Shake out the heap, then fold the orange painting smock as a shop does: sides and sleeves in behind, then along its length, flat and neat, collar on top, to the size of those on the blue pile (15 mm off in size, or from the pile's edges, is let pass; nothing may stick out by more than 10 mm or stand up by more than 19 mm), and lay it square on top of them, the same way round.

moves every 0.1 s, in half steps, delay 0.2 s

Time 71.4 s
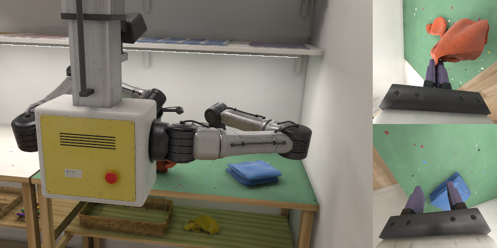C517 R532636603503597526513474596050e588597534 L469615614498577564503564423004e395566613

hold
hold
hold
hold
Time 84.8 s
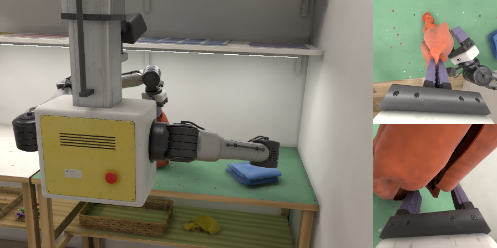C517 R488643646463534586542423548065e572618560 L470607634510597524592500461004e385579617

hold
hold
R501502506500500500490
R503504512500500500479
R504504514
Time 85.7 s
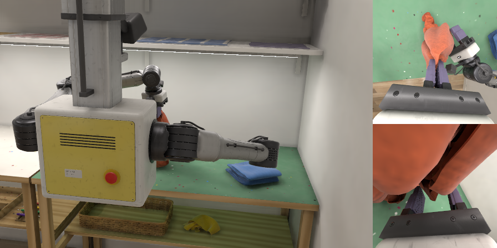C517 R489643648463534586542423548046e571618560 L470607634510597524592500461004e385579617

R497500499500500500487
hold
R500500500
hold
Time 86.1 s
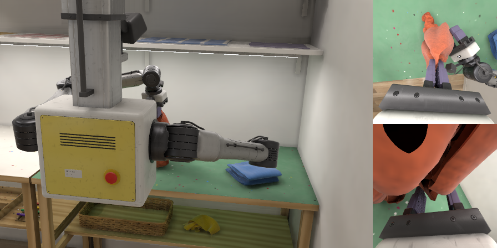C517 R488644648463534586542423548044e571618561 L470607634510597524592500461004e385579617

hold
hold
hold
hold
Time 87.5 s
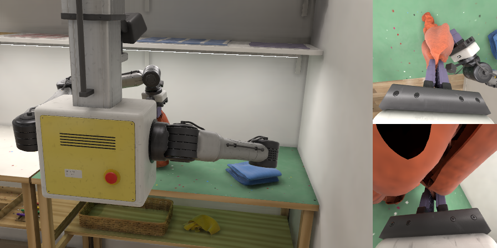C517 R489644648463534586542423548007e571618561 L470607634510597524592500461004e385579617

hold
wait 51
R499490494495500496500e502476508 L487496498507512503500
R495480489493500492500 L475490497513522506500
R494472487492500491500 L467488496514528508500
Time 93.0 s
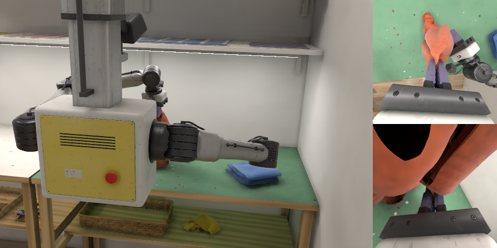C517 R488643648463536586541423549005e572617561 L469607634510596525591501458004e384579617

R495474484492500491500 L467490496514528508500
R498472485492498491500 L467492496515528510500
R498472485492498491500 L468492498515528510500
R496472486491500489500 L467492499515528510500
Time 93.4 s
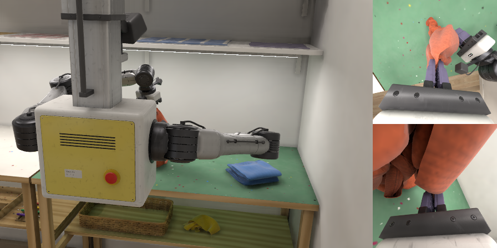C517 R487637645465543584536424554005e572609563 L462605633511594533580512441004e377577617

R494472483489500490500 L467494499514528508500
R494470483490500492500 L468496498514528508500
R494468483492498491500 L469498500515528510500
R495466484492498491500 L471498499515528510500e460490492
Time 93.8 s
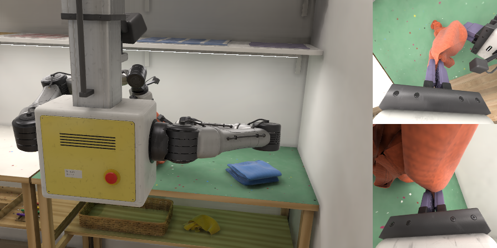C517 R487631641468550581531425559005e573602564 L455604633513590541565524428004e369576616

R494466483492500491500 L469498500515528510500
R491466482492500491500 L471498502514530508500
R491466482492498491500e494456509 L472500500512530509500e474502492
R490464483490498492500 L474500499513528511500e462500491
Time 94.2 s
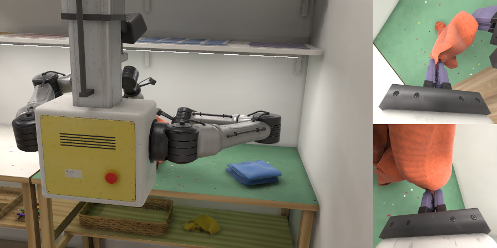C517 R486625638471556578526426562005e572596565 L450603633516587547550535420004e363575614

R490464483490500492500 L475498501517528508500
R487464482492500491500 L475500501516528507500
R487462482492498491500 L477500500514528508500
R485464483491498489500 L478502499515528510500
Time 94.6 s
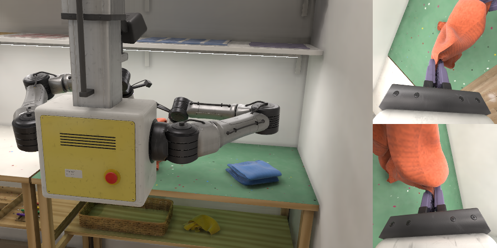C517 R483617633475563573520429568005e570586568 L443603633522582553528547416004e352575612

R485466483491500489500 L478500499515528510500
R482466483492500491500 L480498498514528508500
R482466483490498492500 L480498498514528508500
R482466485490498492500 L481498500514530508500
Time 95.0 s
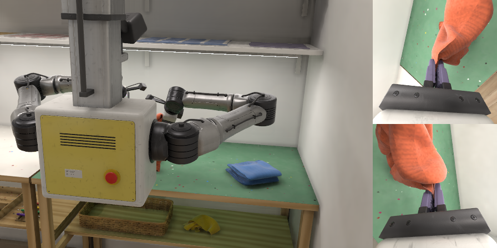C517 R480610630479569570515432572005e568580570 L439603633527578556510556418004e347576610

R483468487493500492500 L485498498514528508500
R488480491494500494500 L490498499510516505500
L497500499504506502500
R502500499500500500500
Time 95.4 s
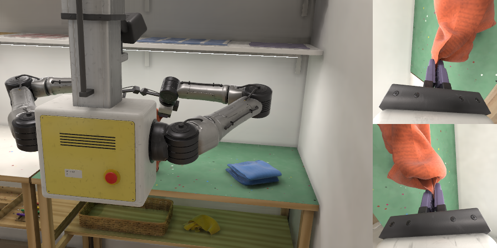C517 R477603627483573566511435575005e563573573 L436603633534574558490564424004e339577606

hold
R500500500
hold
hold
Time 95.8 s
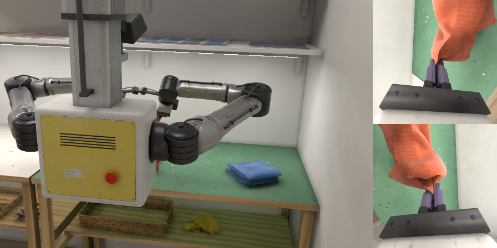C517 R477603627483574565511436576005e563572573 L436603633534574558490564424004e339577606

hold
R499500503
hold
hold
hold
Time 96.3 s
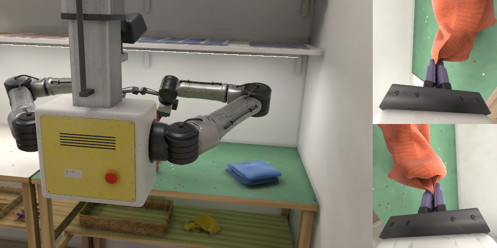C517 R476603627483574565511436576005e563572573 L436603633534574558490564424004e339577606

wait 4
L498498501
R500494500e499488498 L498494501e499488498
R500484500e499478498 L500484500e499478498
R500472500e500470500 L500472500e500470500
R500462500e500462500 L500464500e500464500
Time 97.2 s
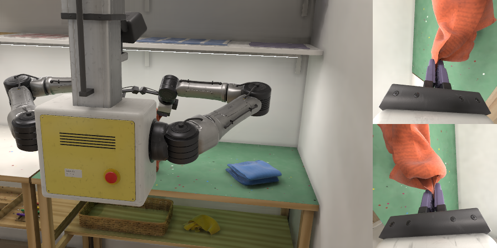C517 R476602627483574565511436576005e563572573 L436602633534574558490564424004e338577606

R500454500e500456500 L500454500e500456500
R500446500e499450498 L500446500e502450499
R500446500e499452498 L500446500e502452499
R500456500e500458500 L500456500e500460500
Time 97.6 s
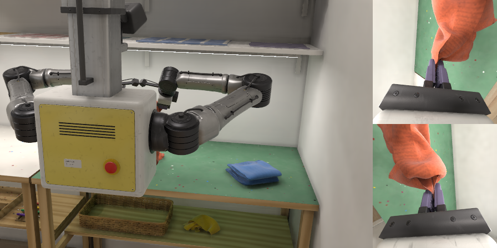C517 R476592627483574565511436576005e562561573 L436592633534574558490564424004e339566606

R500462500e500460500 L500460500e500460500
R500462500e500460500 L500462500e500460500
R500460500e500460500 L500460500e500460500
R500456500e500458500 L500456500e500458500
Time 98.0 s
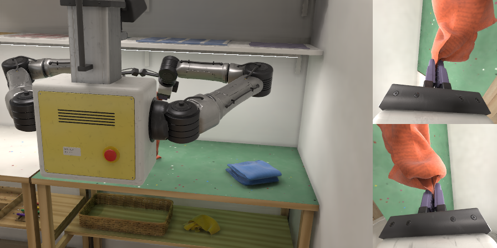C517 R476583627483574565511436576005e562552573 L436583633534574558490564424004e339557606

R500460500e500460500 L500460500e500458500
R500462500e500462500 L500462500e500460500
R500462500e500462500 L500460500e500460500
R500460500e500460500 L500460500e500460500
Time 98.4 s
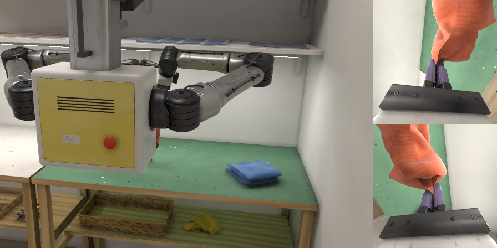C517 R476575627483574565511436576005e562545573 L436575633534574558490564424004e339551606

R500460500e500458500 L500460500e500460500
R500458500e500458500 L500460500e500458500
R500456500e500458500 L500458500e500458500
R500458500e500458500 L500458500e500458500
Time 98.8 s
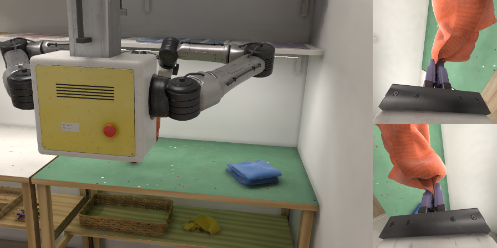C517 R476565627483574565511436576005e562535573 L436565633534574558490564424004e339540606

R500458500e500458500 L500458500e500458500
R500460500e500458500 L500458500e500458500
R500466500e500462500 L500464500e500462500
R500474500e501468502 L500474500e498468501
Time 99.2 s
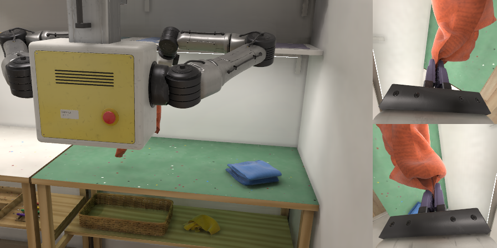C517 R476556627483574565511436576005e562526573 L436556633534574558490564424004e339531606

R500486500 L500486500
L500496500
hold
hold
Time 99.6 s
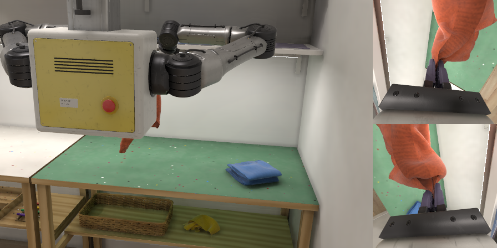C517 R476553627483574565511436576005e562521573 L436553633534574558490564424004e338527606

hold
hold
hold
hold
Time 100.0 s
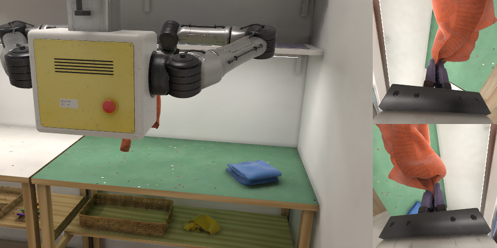C517 R476553627483574565511436576005e562522573 L436553633534574558490564424004e338527606

hold
hold
hold
hold
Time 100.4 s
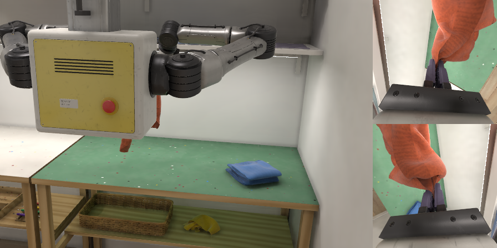C517 R476553627483574565511436576005e562522573 L436553633534574558490564424004e339527606

hold
hold
hold
hold
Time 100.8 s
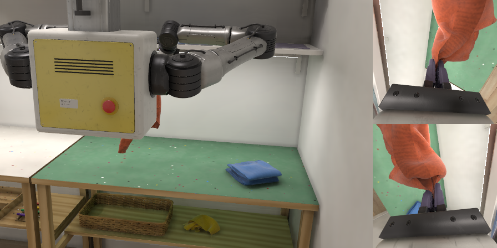C517 R476553627483574565511436576005e562522573 L436553633534574558490564424004e339527606

hold
hold
hold
hold
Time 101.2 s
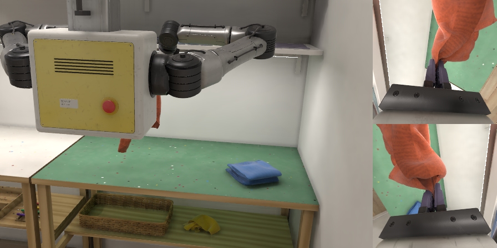C517 R476553627483574565511436576005e562522573 L436553633534574558490564424004e339527606

hold
hold
hold
hold
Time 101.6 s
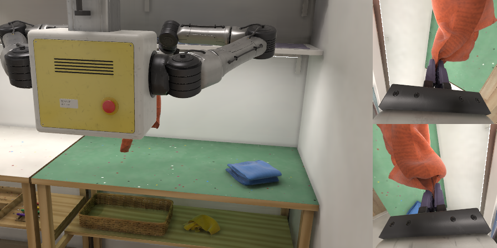C517 R476553627483574565511436576005e562522573 L436553633534574558490564424004e339527606

hold
hold
hold
hold
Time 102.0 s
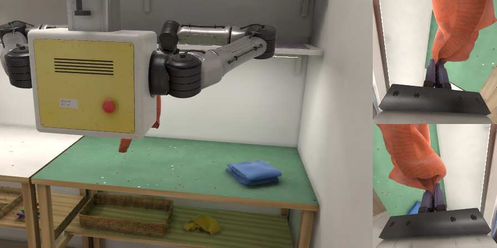C517 R476553627483574565511436576005e562522573 L436553633534574558490564424004e339527606

hold
hold
hold
hold
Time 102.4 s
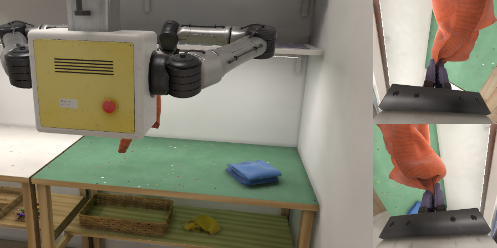C517 R476553627483574565511436576005e562522573 L436553633534574558490564424004e339527606

hold
hold
hold
hold
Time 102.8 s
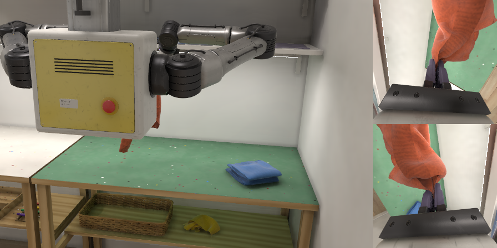C517 R476553627483574565511436576005e562522573 L436553633534574558490564424004e339527606

hold
R504500491 L494500494
R508500483 L487500487
R509500480 L485500483
R509500480 L485500483
R509500480 L486500485
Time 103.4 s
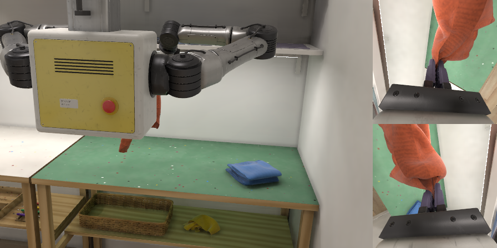C517 R477553626483574565511436576005e564522572 L434553631534574558490564424004e337527605

R509500480 L486500485
R507500481 L486500485
R508500483 L486498485
R507500489
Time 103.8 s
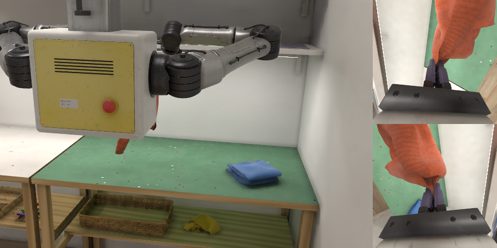C517 R479553621483574565511436576005e566522570 L431553628534574558490564424004e334527604

L496500498
hold
hold
hold
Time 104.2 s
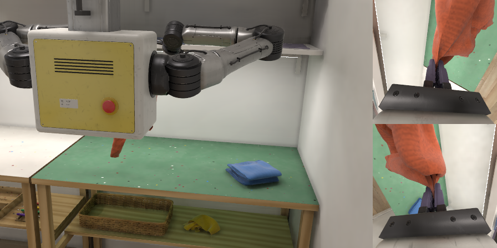C517 R480553619483574565511436576005e567522568 L430553626534574558490564424004e333527602

hold
hold
hold
hold
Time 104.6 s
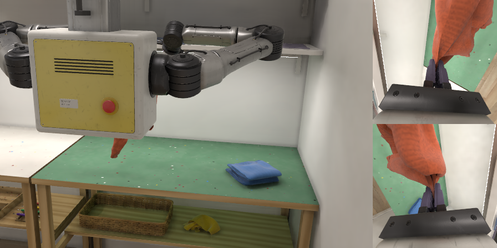C517 R480553619483574565511436576005e567522568 L429553626534574558490564424004e332527602

hold
hold
hold
hold
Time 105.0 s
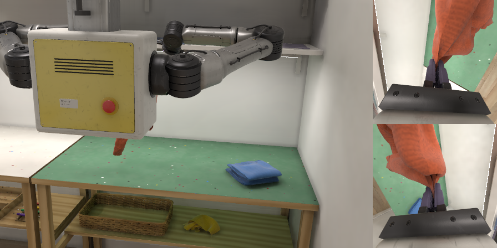C517 R480553619483574565511436576005e567522568 L429553626534574558490564424004e332527602

hold
hold
hold
hold
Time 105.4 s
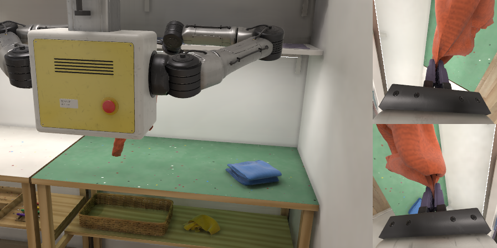C517 R480553619483574565511436576005e567522568 L429553626534574558490564424004e332527602

hold
hold
hold
hold
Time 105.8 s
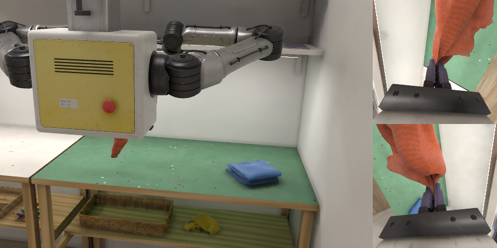C517 R480553619483574565511436576005e567522568 L429553626534574558490564424004e332527602

hold
hold
hold
hold
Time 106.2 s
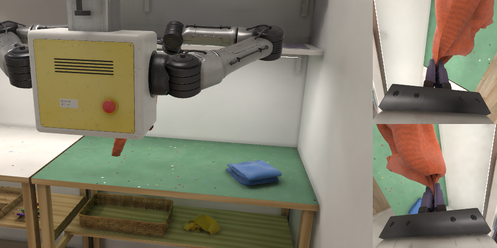C517 R480553619483574565511436576005e567522568 L429553626534574558490564424004e332527602

hold
hold
hold
hold
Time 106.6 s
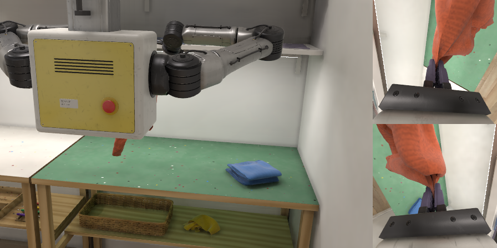C517 R480553619483574565511436576005e567522568 L429553626534574558490564424004e332527602

hold
hold
hold
hold
